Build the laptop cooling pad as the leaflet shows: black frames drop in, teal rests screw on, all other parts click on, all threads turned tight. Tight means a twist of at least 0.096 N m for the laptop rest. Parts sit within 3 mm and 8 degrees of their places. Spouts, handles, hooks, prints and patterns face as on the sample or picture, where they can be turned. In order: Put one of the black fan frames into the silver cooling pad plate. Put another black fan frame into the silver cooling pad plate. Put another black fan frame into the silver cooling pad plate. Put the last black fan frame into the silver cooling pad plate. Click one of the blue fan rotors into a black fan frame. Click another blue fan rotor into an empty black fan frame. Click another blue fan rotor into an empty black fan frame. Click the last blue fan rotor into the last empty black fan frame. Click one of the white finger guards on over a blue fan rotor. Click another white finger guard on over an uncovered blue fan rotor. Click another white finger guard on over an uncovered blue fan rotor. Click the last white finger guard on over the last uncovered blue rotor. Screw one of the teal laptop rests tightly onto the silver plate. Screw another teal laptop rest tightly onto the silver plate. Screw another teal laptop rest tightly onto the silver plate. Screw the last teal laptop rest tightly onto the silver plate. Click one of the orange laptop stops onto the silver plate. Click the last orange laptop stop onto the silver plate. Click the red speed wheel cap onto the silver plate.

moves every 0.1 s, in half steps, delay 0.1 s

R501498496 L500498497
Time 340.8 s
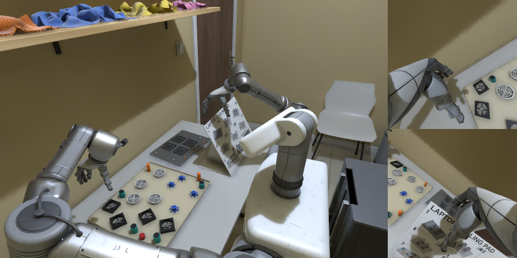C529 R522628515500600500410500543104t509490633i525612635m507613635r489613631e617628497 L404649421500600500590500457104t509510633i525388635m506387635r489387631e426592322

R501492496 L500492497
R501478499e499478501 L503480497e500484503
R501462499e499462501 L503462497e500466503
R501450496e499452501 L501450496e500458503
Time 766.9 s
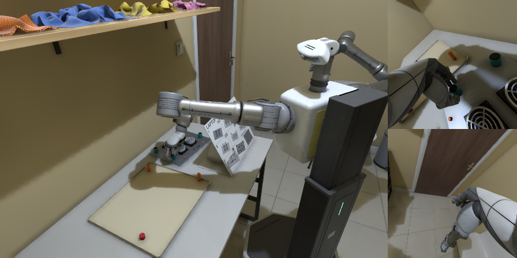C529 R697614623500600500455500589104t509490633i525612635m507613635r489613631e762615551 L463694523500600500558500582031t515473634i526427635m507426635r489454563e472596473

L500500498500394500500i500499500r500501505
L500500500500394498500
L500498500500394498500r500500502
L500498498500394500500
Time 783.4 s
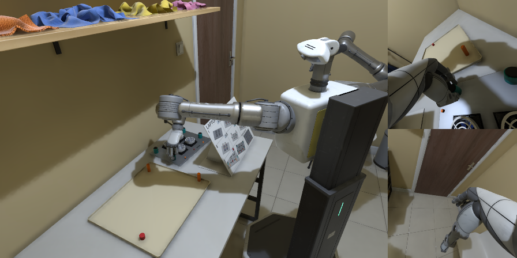C529 R697614623500600500455500589104t509490633i525612635m507613635r489613631e762614551 L462695523500600500538500593019t516468634i525433635m506432635r489455563e471600475

L500498496500592502500t501484495
L500498496500592502500t501483495r500499499
L500498496500592500500t501483495r500499499
L500498496502590500500t500484495
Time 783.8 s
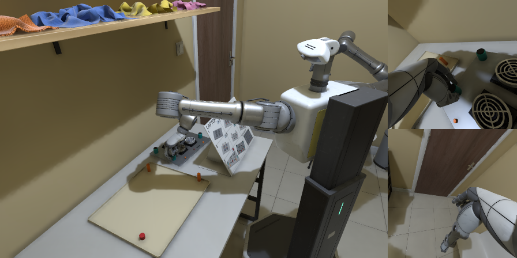C529 R697614623500600500455500589104t509490633i525612635m507613635r489613631e762614551 L463695523500600499589501545019t516468634i525433635m506432635r489454561e471594467

L498498496502578500500t500484495
L498498496502560500500t500484495
L498498496500532500500t500484495
Lt500484495
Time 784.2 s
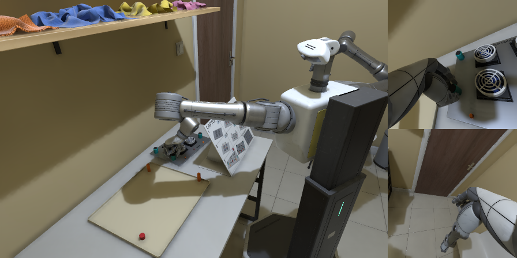C529 R697614623500600500455500589104t509490633i525612635m507613635r489613631e762614551 L463695523500600500599500488019t516468634i525433635m506432635r489454560e472590454

L498498496502500498500t500484495
Lt500484495
Lt500484495
Lt500488497i499505499m500505498
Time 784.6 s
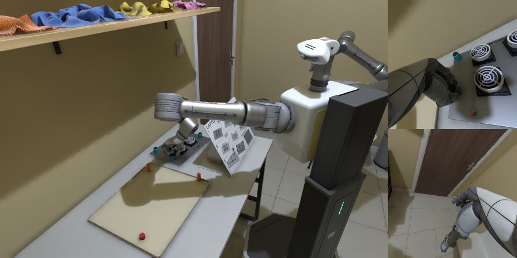C529 R697614623500600500455500589104t509490633i525612635m507613635r489613631e762614551 L463695523500600500599500483019t516468634i525433635m506432635r489454560e473590453

Lt500496499i500502499m500502499
Lt500501500i500499500m500499500
hold
L498498496500492500500t500501500i500499500m500499500
L500500498500468500500i500499500m500499500e496504532
L500500500500438500500t500502500i500497500m500497500
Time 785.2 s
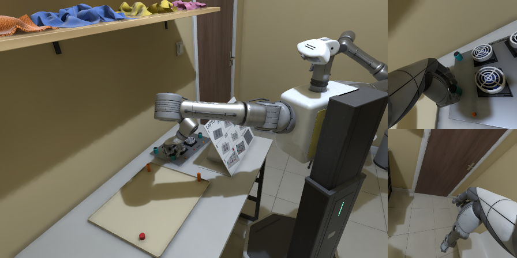C529 R697614623500600500455500589104t509490633i525612635m507613635r489613631e762614551 L462695523500600500599500489023t515470634i526431635m506431635r489454560e472590453

L500498500500414500500t500503500i500496500m500496500
L500498500500400500500t500503499i500497500m500497500
L502500498500394500500i500499500m500498500r500500501e500526576
L502500498498394500500t500501500i500499500m500498500r500502505
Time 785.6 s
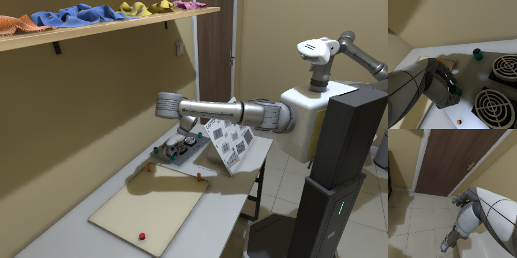C529 R697614623500600500455500589104t509490633i525612635m507613635r489613631e762614551 L462695523500600501585499552030t515473634i526427635m506427635r489454560e471594465

L502498500498394500500r500503507
L502498500500394500500i500498501r500503507
L500500498500392500500m501499500r500501506
L500500498500394498500r500500504
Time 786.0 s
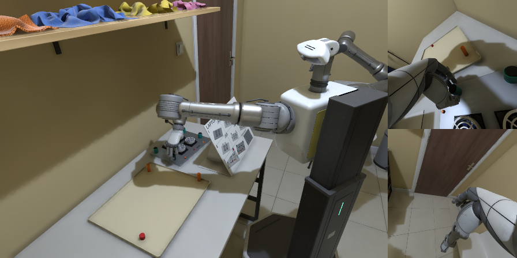C529 R697614623500600500455500589104t509490633i525612635m507613635r489613631e762615551 L463695523499600500522500598032t515474634i526426635m506426635r489457567e472600476

L500500498500394498500r500500503
L500500498500394500500
L500498498502394500500r500500501
L500498498502394500500e496512464
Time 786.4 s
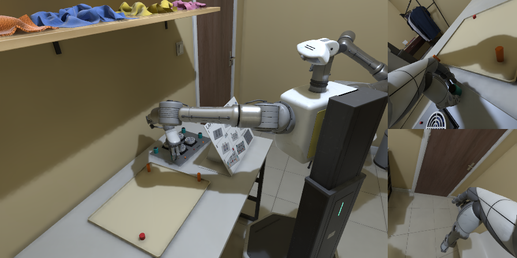C529 R697614623500600500455500589104t509490633i525612635m507613635r489613631e762615551 L463695523500600499445501583033t515474634i526425636m507425635r489457571e471607476

L500500498502394500500
L498500498502394500500
L498498496502394500500
L500498496502398500500
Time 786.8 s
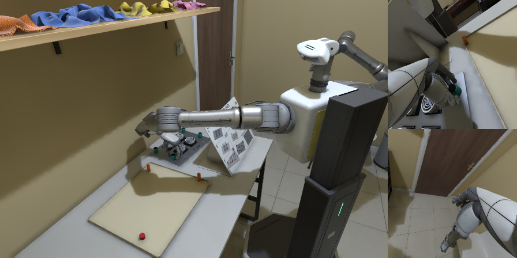C529 R697614623500600500455500589104t509490633i525612635m507613635r489613631e762615551 L462695523500600499402500519033t515474634i526425636m507425635r489457571e470610465

L500498498502410500500
L500496498504430500500
L502498498504462500500
L500498498502488500500
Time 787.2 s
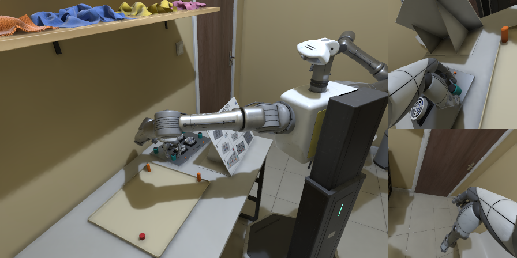C529 R697614623500600500455500589104t509490633i525612635m507613635r489613631e762615551 L462695523500600499408500460033t515474634i526425636m507425635r489457571e471607450

hold
hold
L504498498t500499500i500503499m500501500
L504498500500498500500t501496500i500506499m500504500
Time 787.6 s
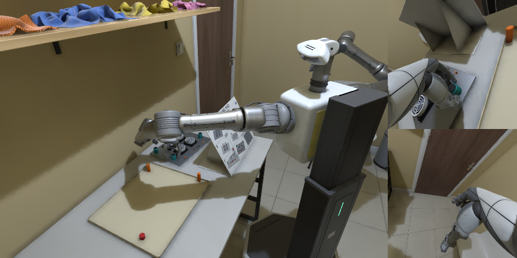C529 R697614623500600500455500589104t509490633i525612635m507613635r489613631e762614551 L462695523500600500409500459033t515474634i526425636m507425635r489457571e471606449

Lt501492500
Lt501496500i500504500m500504500
Lt500497500i500503500m500505500
L502498498502502500500t500502500i500504500
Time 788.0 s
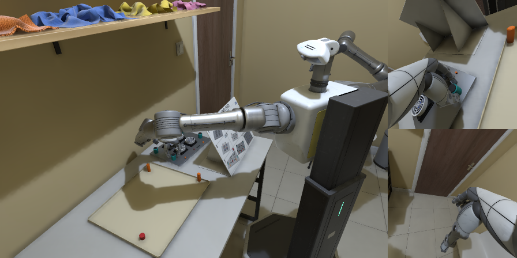C529 R697614623500600500455500589104t509490633i525612635m507613635r489613631e762615551 L463695523500600499409500458023t515470634i526431635m507429635r489457571e471606449

L502498498502508500500t499500500i500499500m499500500
L502500498500518500500t501493498i499502499m500501499r500500499
L500500498500540500500t501485496i499504498m500504498r500500497
L502498500500564500500t501488497i499505499
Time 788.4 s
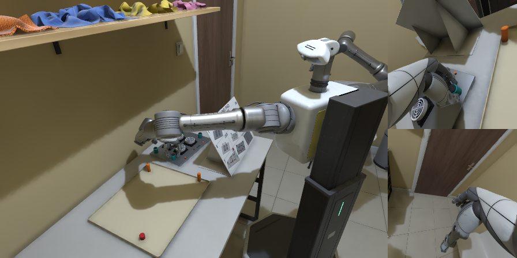C529 R697614623500600500455500589104t509490633i525612635m507613635r489613631e762615551 L463695523500600500405500468022t515469634i526432635m507431635r489457571e471607450

L502498500500582500500t501488497i499505499m500505498r500500497e496514572
L504498500498596502500t501487497i499506499m499506498r500500497
L504498500498602502500t501485496i499507498m499507497r500500497
L502498500498602500500t501485496r500500497
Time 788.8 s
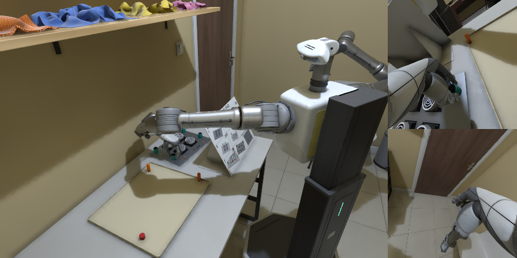C529 R697614623500600500455500589104t509490633i525612635m507613635r489613631e762614551 L463695523500600501405500531020t515468634i525433635m506432635r489457567e470610463

L502498500498604500500t501484496i499507498r500499497
L504498498498604502500t501484496r500499497
Re500498500 L504498498498602502500t501484496r500499497e506476538
L502498498498602500500t501484495
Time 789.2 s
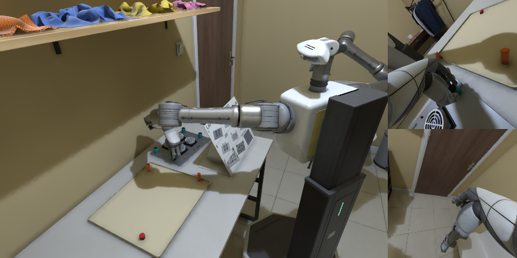C529 R697614623500600500455500589104t509490633i525612635m507613635r489613631e762615551 L463695523500600501454499589019t515468634i525433635m506432634r489456563e471608474

L502498498498604500500t501484495m500506498r500499498
L502498498500604500500t501484495
L502498498500602500500t500484496r500498499
L502500498500602500500t500484496i499508498
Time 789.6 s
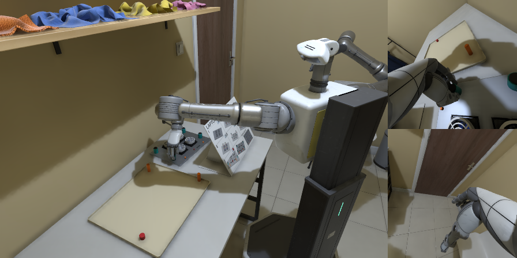C529 R697614623500600500455500589104t509490633i525612635m507613635r489613631e762615551 L463695523500600500529500596019t516468634i526433635m506432635r489455561e471602476

L502500498500604500500t500484496e500466470
L502500496500604500500t500485495
L502500496500602502500t500484495
L500500496500602500500t500485495
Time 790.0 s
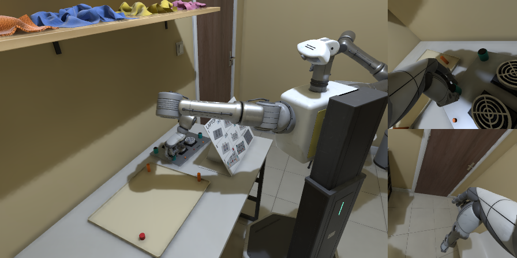C529 R697614623500600500455500589104t509490633i525612635m507613635r489613631e762614551 L463695523500600500588500548019t516468634i526433635m506432635r489453560e471595469

L500500498500602500500t500485495
L500500498502602500500t500484495
L500500498502602498500t500484496e514474418
L500500496502600498500t500484496
